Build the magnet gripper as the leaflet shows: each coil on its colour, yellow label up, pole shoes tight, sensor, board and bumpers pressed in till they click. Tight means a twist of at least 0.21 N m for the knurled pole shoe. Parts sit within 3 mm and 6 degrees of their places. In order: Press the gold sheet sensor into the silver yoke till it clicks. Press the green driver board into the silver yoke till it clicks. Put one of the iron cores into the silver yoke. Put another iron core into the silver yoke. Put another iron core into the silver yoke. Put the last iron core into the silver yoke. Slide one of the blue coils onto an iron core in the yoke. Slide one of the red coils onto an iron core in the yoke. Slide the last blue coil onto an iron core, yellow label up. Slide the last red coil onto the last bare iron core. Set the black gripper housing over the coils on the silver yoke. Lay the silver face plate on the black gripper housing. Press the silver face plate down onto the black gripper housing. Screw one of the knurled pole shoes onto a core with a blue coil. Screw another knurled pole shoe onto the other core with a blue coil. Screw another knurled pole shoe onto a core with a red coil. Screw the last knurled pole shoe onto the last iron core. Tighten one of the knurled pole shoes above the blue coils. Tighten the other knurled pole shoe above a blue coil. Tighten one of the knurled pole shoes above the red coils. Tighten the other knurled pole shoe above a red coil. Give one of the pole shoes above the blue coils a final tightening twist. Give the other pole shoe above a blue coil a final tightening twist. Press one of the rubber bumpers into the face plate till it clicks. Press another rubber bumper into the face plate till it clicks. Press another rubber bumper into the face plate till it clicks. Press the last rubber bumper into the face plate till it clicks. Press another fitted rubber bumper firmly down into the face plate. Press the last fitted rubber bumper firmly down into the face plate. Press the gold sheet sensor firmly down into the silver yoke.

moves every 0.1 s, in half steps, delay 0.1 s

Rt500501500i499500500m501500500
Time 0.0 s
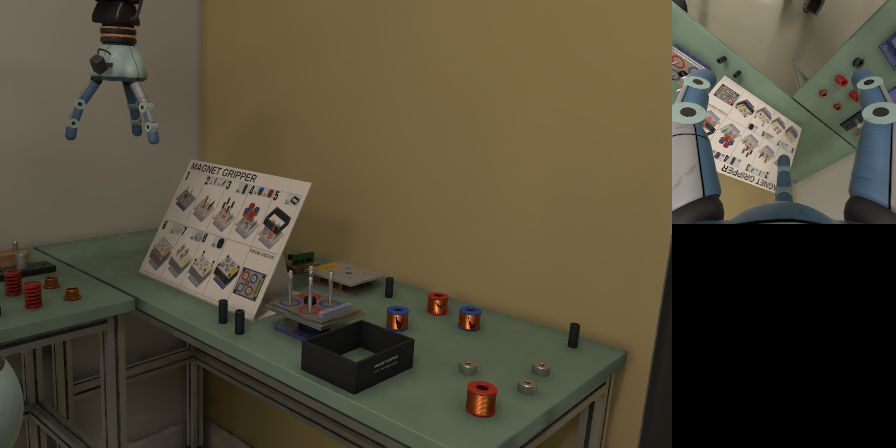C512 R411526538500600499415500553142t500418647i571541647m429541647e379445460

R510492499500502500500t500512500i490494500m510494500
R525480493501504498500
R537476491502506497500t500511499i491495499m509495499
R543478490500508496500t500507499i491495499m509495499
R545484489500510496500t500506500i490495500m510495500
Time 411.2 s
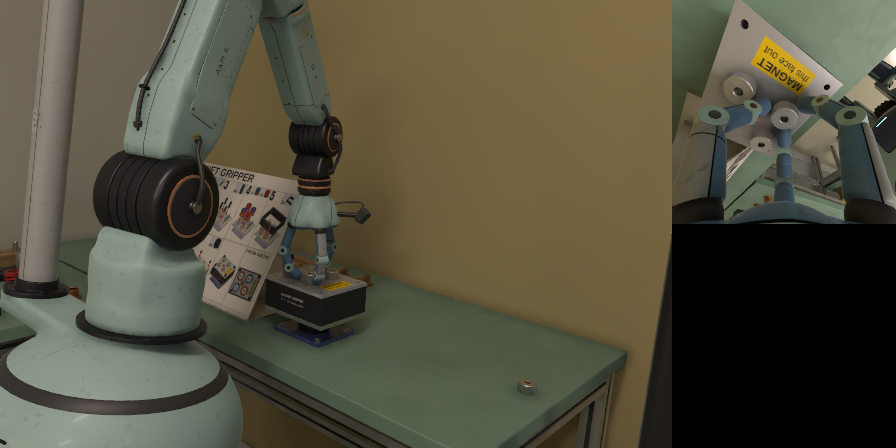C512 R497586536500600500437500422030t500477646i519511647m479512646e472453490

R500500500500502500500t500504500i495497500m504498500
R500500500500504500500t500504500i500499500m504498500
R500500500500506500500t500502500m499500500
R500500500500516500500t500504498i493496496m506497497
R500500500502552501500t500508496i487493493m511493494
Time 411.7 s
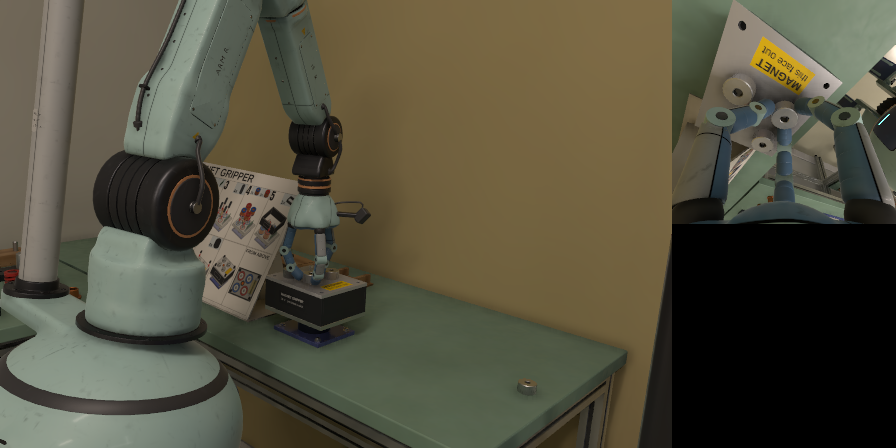C512 R497586536500600500434500425027t500480647i519510647m481512647e472453490

R500500500502588501500i486493493m512493494
R500500500499608502500t500508496i485494494m511492495
R500500500499610502500t500509496i484493493m512492494
R500500500502608501500t500511495i482493492m514491493
R500500500502610501500i482492491m515490492
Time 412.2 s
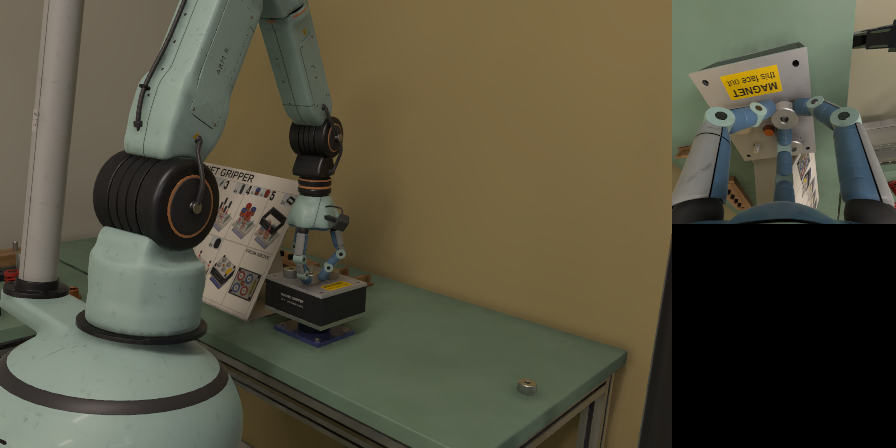C512 R497586536500600500401500512023t500481646i518509646m482511646e472453490

R499498502500610500500i482493491
R501498503500610500500
R501500503502610501500
R502500501502610501500
R502498501502610501500
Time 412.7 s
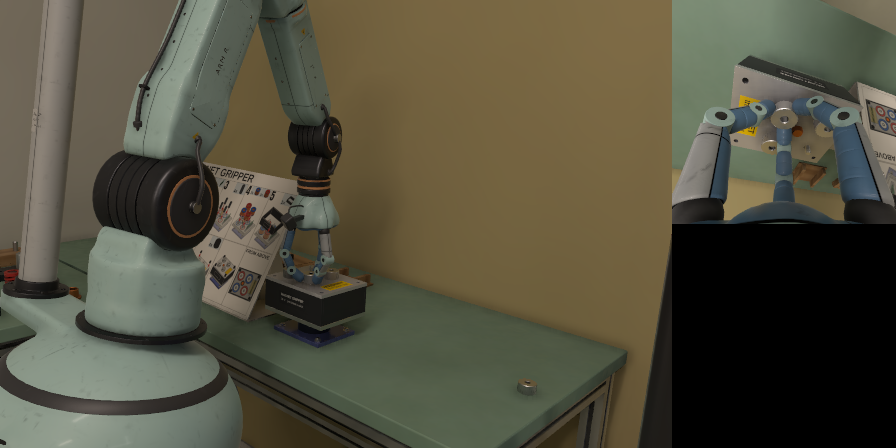C512 R497586536500600500451500587023t500481646i518509646m482510646e472453490

R501500503502610501500
R502500501502610501500
R502498501501610503500
R502500501501610503500i481494491
R502500501500610500500
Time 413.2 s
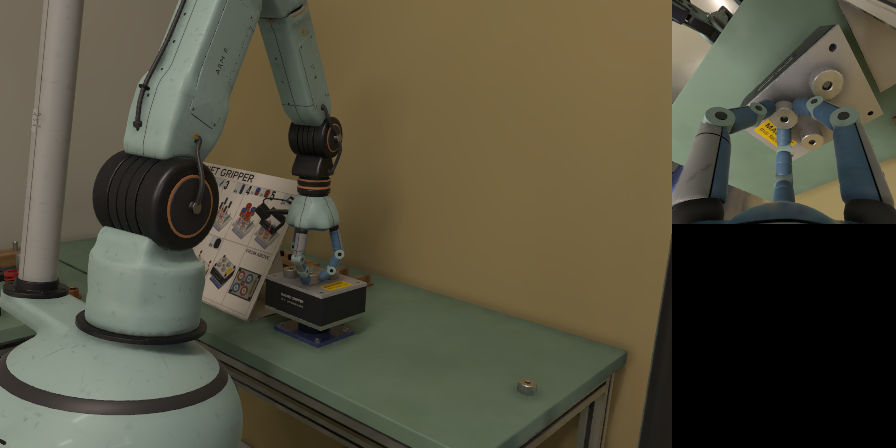C512 R496586536499600500560500580023t500481646i517509646m482510646e472453491

R502498501500610500500
R503500499502610501500
R503500499502610501500
R503498499500610500500
R503500499500608500500
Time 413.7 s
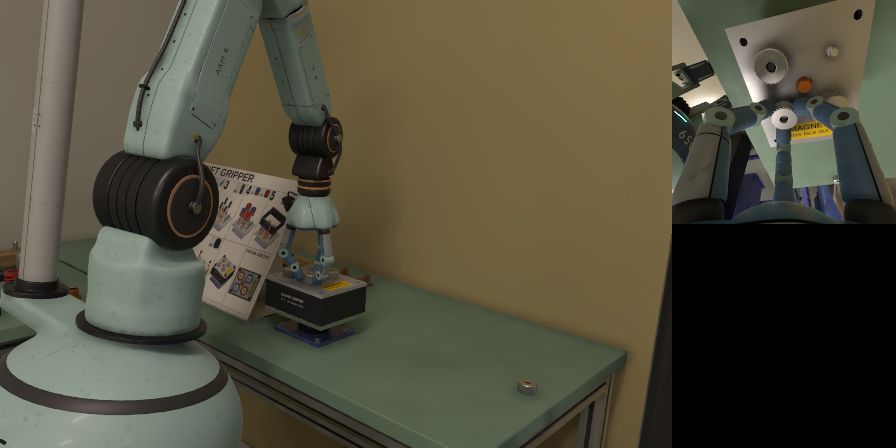C512 R496586536500600500600500499023t500481646i517509646m482510646e472453490

R503500499500608500500
R501498498502610501500
R501500498502610501500t500512494i482495491m515492492
R501500498500612500500
R501500498500610500500
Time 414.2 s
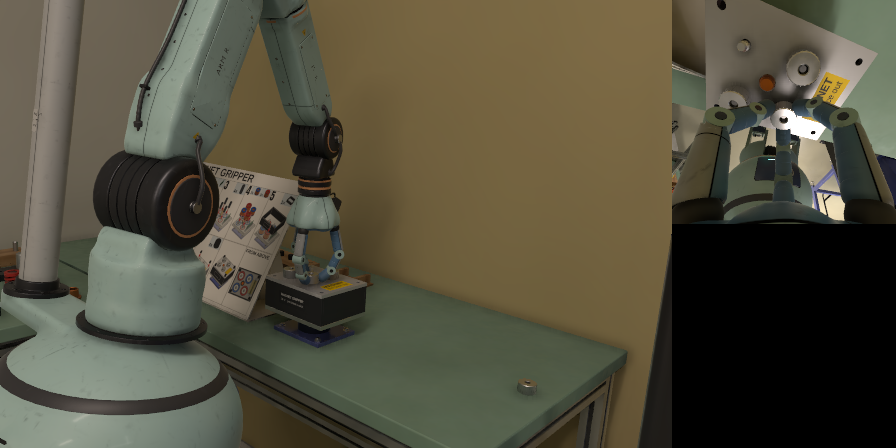C512 R497586536500600500540500408023t500481646i516509646m481509646e472453491

R501500498502610501500
R501498498501602503500
R498498499499562502500
R498500499500522500500
Rt500510496i485495494m514494494
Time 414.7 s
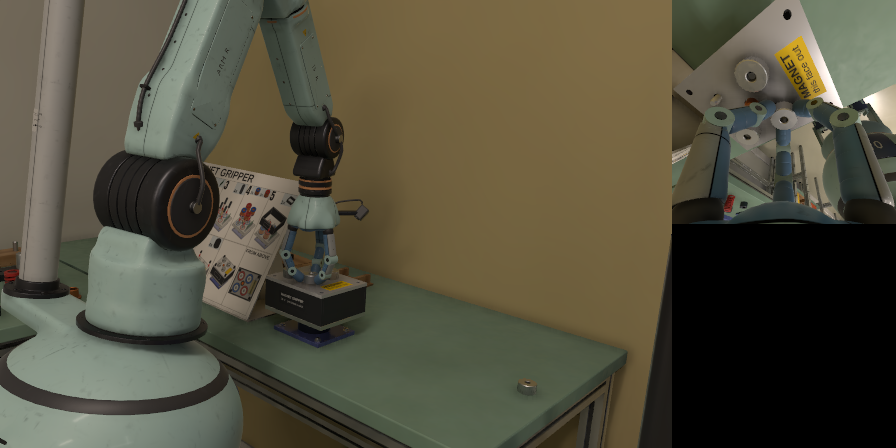C512 R497586536500600500472500404023t500481646i516510646m481510646e472453491

Rt500511495i484494492m516493492
Rt500509496i487495494m513494494
Rt500503499i495498498m504498498
R500498500500498500500t500499500i501500500m499500500
R500500500500496500500t500497500i502502500m497501500
R500500500498486499500t500497500i502502500m497501500
R498496499498448499500m498501500
